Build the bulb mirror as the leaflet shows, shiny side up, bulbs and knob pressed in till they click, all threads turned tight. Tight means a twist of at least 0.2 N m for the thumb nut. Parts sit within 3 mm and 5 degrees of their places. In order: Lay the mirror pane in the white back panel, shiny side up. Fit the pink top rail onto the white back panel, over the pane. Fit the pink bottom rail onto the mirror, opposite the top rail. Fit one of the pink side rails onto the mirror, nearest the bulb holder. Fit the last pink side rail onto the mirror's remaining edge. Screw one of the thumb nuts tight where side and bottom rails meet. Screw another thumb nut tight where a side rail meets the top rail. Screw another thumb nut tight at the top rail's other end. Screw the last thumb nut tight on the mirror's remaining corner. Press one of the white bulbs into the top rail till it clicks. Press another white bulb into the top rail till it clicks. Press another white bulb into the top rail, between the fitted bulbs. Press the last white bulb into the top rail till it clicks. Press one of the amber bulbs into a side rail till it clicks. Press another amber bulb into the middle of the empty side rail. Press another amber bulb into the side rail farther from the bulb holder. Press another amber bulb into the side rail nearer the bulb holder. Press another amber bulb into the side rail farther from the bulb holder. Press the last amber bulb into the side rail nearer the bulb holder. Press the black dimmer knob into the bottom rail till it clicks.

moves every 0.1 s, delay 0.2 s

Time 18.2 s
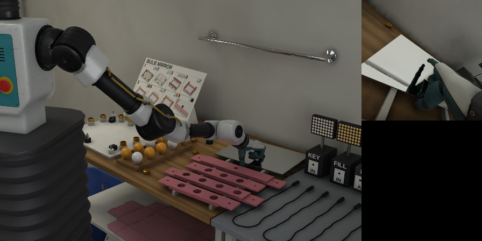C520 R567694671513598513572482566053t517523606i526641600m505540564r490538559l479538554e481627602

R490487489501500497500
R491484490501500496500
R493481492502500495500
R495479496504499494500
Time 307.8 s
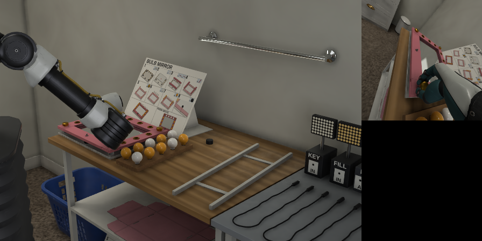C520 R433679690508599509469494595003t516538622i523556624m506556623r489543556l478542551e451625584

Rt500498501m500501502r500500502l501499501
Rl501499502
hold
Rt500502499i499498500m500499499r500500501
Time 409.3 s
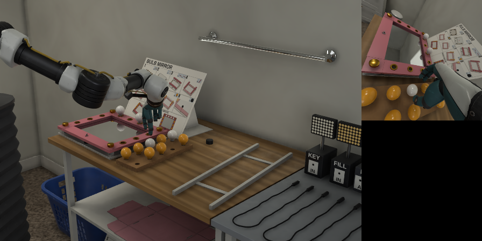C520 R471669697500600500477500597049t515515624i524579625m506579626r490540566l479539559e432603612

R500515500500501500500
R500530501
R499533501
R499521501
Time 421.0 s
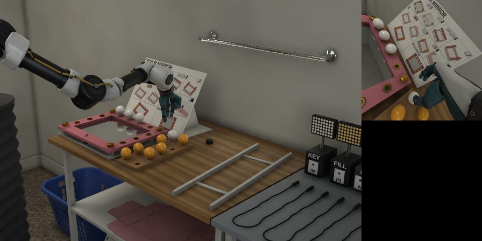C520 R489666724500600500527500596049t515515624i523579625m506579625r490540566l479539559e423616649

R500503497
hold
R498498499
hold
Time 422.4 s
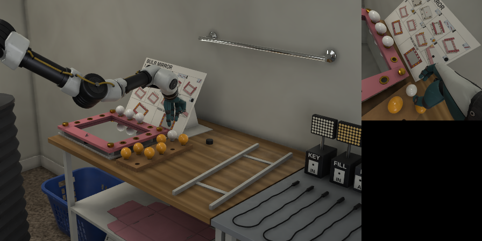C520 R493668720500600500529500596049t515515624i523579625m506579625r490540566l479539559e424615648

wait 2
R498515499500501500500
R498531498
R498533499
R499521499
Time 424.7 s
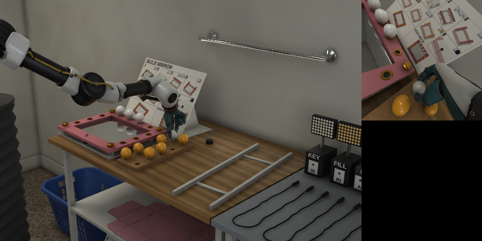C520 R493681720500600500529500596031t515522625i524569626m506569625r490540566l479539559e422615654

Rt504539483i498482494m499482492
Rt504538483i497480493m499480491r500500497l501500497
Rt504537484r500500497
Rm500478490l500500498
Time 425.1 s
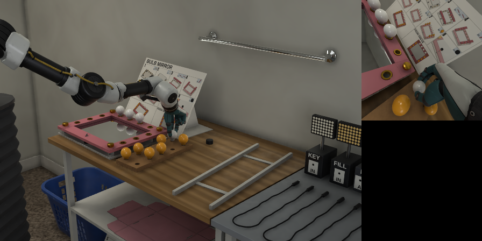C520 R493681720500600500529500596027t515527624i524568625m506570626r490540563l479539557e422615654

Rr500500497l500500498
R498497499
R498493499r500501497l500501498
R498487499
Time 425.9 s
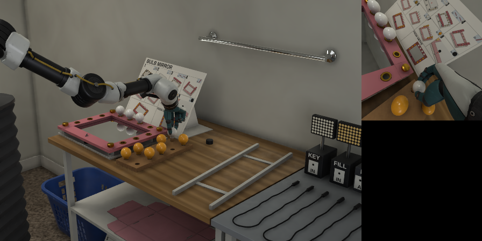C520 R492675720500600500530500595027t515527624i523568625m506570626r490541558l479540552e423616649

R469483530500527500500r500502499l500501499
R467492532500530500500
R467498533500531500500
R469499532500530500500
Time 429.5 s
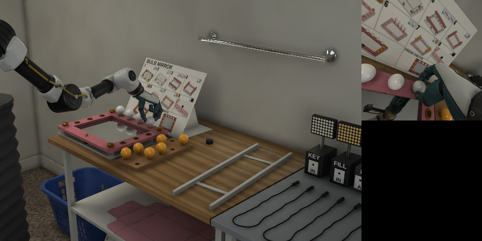C520 R469675745501600501588499547027t515526624i523567625m506569625r490543556l478542551e398628668

R499503499t504539483i498481494m499481492
R499496499
R499495499
R499495499
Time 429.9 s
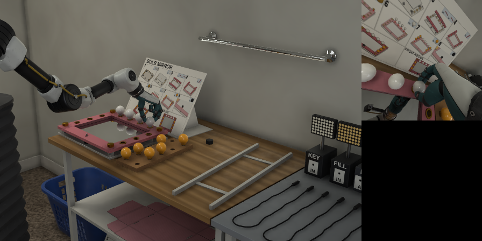C520 R468675745500600500588500547027t515526624i524567625m506569625r490543556l478542551e398628668

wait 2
Rt502520494i498490497m500489496
Rt500499500i500499500m500499500
Rt500497500i500502500m500502500
Rt500496500i500504500m500505500
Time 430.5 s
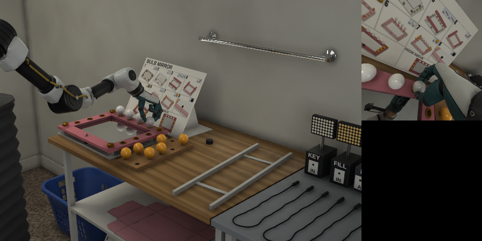C520 R468674745500600500588500547027t515526624i524567625m505569626r490543556l478542551e398629668

Rt500489500i500511500m500511500r500499502l500499501
Ri500511500m500508500r500497503l501497503
Rt500493500i499507500r500499505l501498505
Rm501501500r500499503
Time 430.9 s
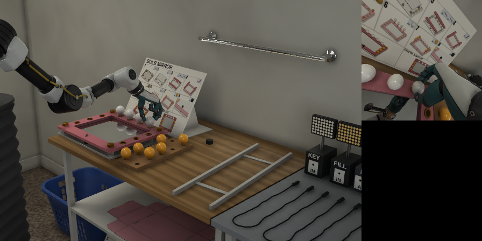C520 R469674744500600500588500547037t515521624i524571625m506574626r490543556l478541551e398628668

Rr500501505
Rt500501500r500499505l500501503
Rr500499505
Rl500500502
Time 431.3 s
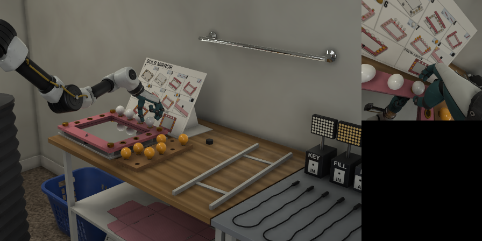C520 R469674745500600500588500547050t515514624i523579625m506579626r490541561l479539556e398628668

R499498499l500500501
hold
Rl500500501
R499497499
R499492498
R498486495500501500500l501499501
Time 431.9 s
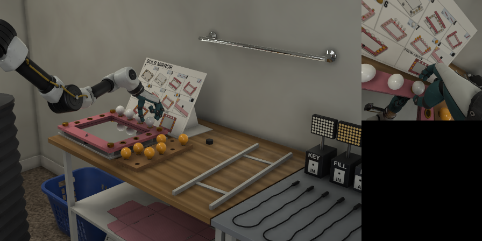C520 R469674744500600500588500547049t515515624i523579625m506579626r490540566l478540559e398628668

R496479483500502500500
R494477467500504500500
R492483449500506500500
R490492438500508501500
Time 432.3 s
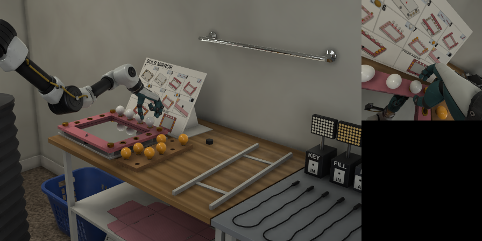C520 R468670742500600500589500546049t515515624i523579625m507579626r490540566l479539560e399630665

R489497432499509501500
R489498432499509501500
R489499433499509500500
R490499434500508500500
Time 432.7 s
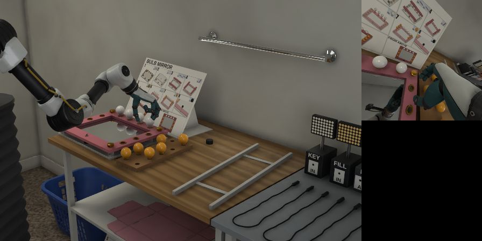C520 R465665719500600500593500536049t515515624i523579625m507579626r490540566l479539560e404636641

R491501444500507501500
R492503456499505501500
R494506474499504501500
R496506488
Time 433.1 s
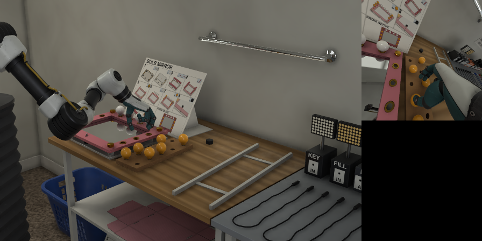C520 R462666694501600500597499526049t515515624i523579625m507579626r490540566l479539560e414627610

R498504497
hold
hold
hold
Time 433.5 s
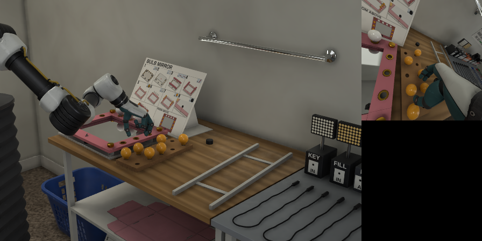C520 R460668686500600500597500522049t515515624i523579625m507579626r490540566l479539560e417620601

hold
hold
R499499502
R499500503
hold
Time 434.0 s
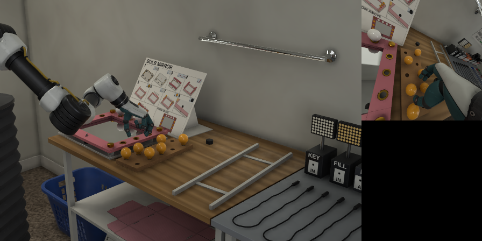C520 R461668686500600500597500523049t515515624i523579625m507579626r490540566l479539560e417620601

hold
hold
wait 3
R500514501
R500529501501500500500
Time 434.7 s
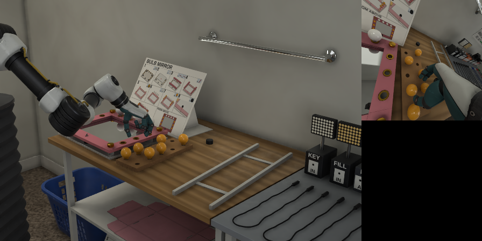C520 R461669687500600500597500522049t515515624i523579625m507579626r490540566l479539560e417621602

R499532501
R499522501
R499511500
R499503500
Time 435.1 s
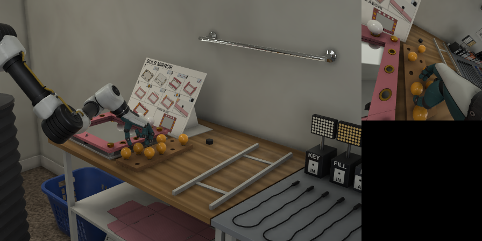C520 R461680687499600500597501523049t515515624i523579625m507579626r490540566l479539560e409630605

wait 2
Rt500505500i500496500m500494499
hold
Ri500495500
Rt500504500i500496500m500496500
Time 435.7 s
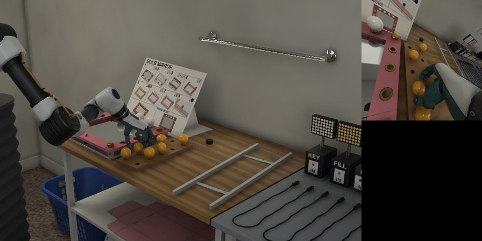C520 R461681687500600500597500523047t515516624i523578625m507578625r490540566l479539560e408630605

Ri500496500m500496500
Rt500503500i500496500
Rt500503500i500496500m500496500
Rt500504500i500496500m500496500
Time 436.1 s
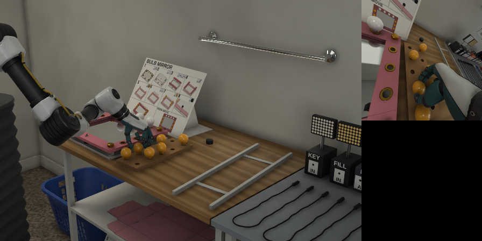C520 R461681687500600500597500523036t515521624i523572625m506571625r490540566l479539560e408630605

Rt500501500i500496500m500499500
Rt500499500i500496500m500501500
Rt501507499i500498500m500497499
Rt502523494i499492498m499490497r500500498l500500498
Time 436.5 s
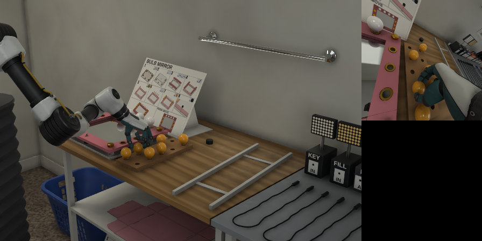C520 R461681687500600500597500523031t515523624i523568625m506569625r490540566l479539560e408630605

Rt503531490i498488496m499486495r500500497
Rl501500497
Ri498486496m500485495r500500497l501501497
Rr500500497
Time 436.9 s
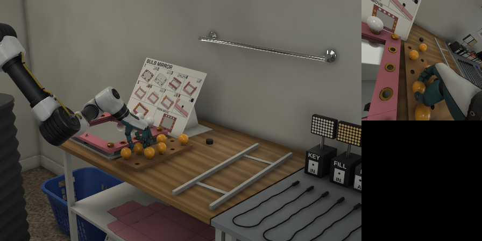C520 R461681687500600501597500523027t515525624i523567625m506569625r490540565l479539558e408630605

Rm500484494r500500497l500500498
Rt503529490i498485495m499483493r500500497l500500498
Rt503527491i498486496m499484494l500500498
R499499501r500501497l500501498
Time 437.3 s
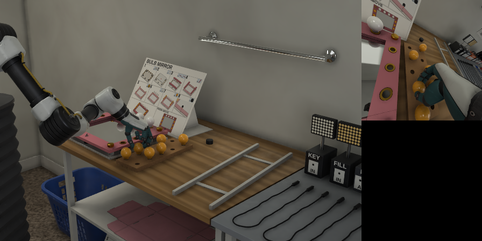C520 R461680687500600500597500522027t515526624i523567625m506569625r490540561l479540555e408630605

R499494501t503529490i499486495m500484493l500501498
R499487501t502528491m500484494l500501498
R498474502500499499500t502526491i499487496m500485494r499501498
R494466505499496500500i499492498m500485494l500501499
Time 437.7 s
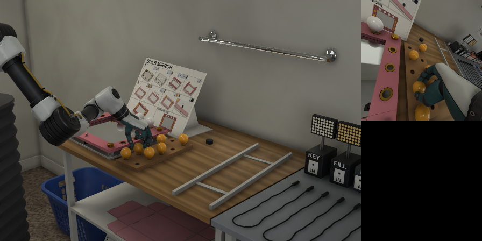C520 R461680687500600500597500522026t515526624i523566625m505568625r490541558l479540553e409630605

R482467518500489500500t502511495i499494499m500493498r500501499l500501499
R468475533500481500500t502511496i499492498m500495499r500502499
R462486539500478500500t499488507i501503503m501504505r500499510l501498508
R475493526500485500500t499489507i501503503m501503505
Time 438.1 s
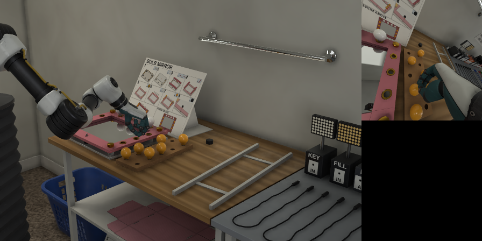C520 R458669689500600500596500529000t516547618i523556622m506554620r490541556l478541551e414624603

Rt499492505i501501502m500502504
Rt499501501i500497500m500497501
Rt500505500i500495500m500495500
R502500497500502500500t500487500i500511500m500513500
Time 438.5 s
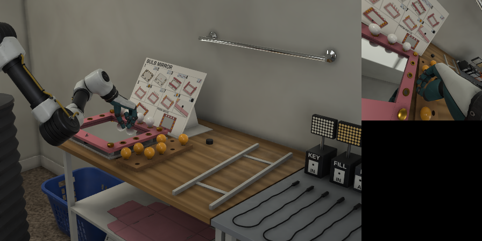C520 R448665700500600500588500548004t515538624i524558625m506556625r490540566l479539559e407633610

R507503491500506500500t500474500i500522500m500524500
R516507482500511500500
R526512473500516500500i500514500m500514500
R528513472500517500500
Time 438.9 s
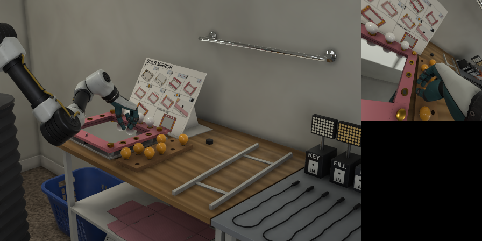C520 R450667697500600500590500543030t515524625i524570626m506570626r490540566l479539559e409630607

R521509478500513500500
R511504488500508500500
hold
hold
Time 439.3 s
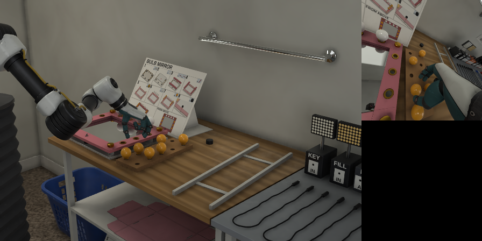C520 R460671687500600501597500525049t515515624i524579626m506579626r490540566l479539559e415623602

hold
hold
hold
hold
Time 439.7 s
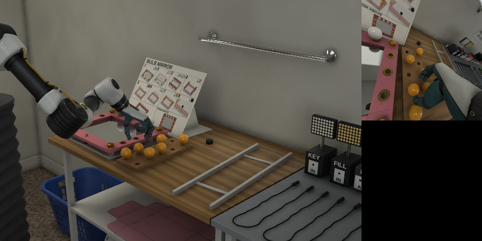C520 R461672687500600501597500523049t515514624i524579626m506579626r490540566l479539559e415623602

hold
R499511501499500499500
R500523501
R499525500
R499516500
R499507500
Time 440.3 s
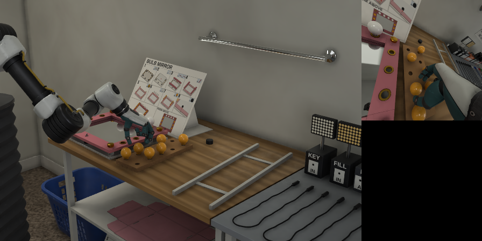C520 R461678687500600500597500523049t515514624i524579626m506579626r490540566l479539559e411628604

hold
hold
Rt500506500i500495500m500495500
R499499501
Ri500494500m500494500
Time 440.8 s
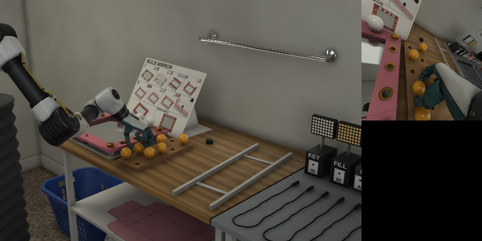C520 R461681687500600500597500523049t515514624i524579626m506579626r490540566l479539559e408631605

Rt500504500i500494500m500494500
Rt500504500i500494500m500494500
Ri500494500m500494500
Rt500501500i500494500m500499500
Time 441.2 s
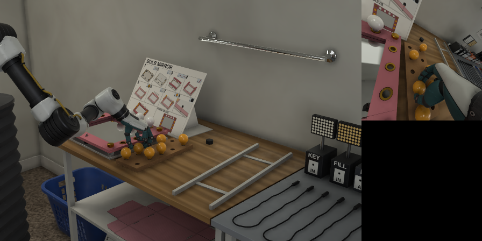C520 R461681687500600500597500523037t515520624i524572626m506572626r490540566l479539559e408631605

Rt500499500i500494500
Rt501508499i499496499m500495498r500500499
Rt502524494i498490497m499488496r500500497l500500498
Rt502527492i498490496m499488495
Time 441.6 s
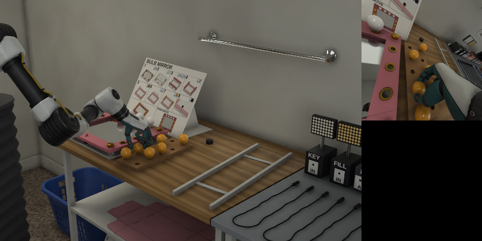C520 R461681687500600500597500523032t515520625i524566626m506569626r490540566l479539559e408631605

Rt502528491i498488496m499488495r500500497l501500497
Rt503528491i498487496m500487495r500500497
Rm500486494l501501498
Rt502527491r500500497l500500498
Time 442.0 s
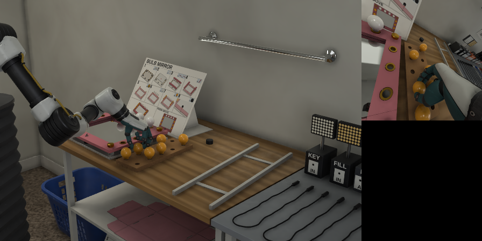C520 R461681687500600500597500523028t515524624i523566625m506568625r490540563l479540556e408631605

Ri498486495l500500498
R500498500r500501497l500500498
R500496500
R500492501r500501497l500501498
R499487501
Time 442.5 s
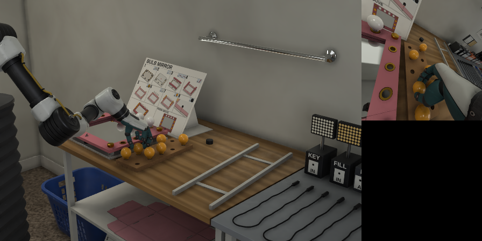C520 R461681687500600500597500523028t515524624i523566625m506568625r490541559l479540553e408630605

R499479501
R498470501i499487496r500501499l500501499
R490467510500495500500
R476473524499486500500
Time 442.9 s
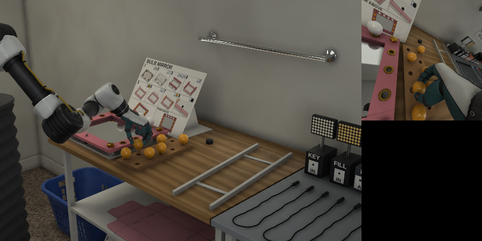C520 R461673687500600500597500523028t515524624i523566625m506568625r490541557l478541552e413626603

R462483539499477500500r499501499
R455492547500472500500
R452497550500471500500
R451499551500470500500
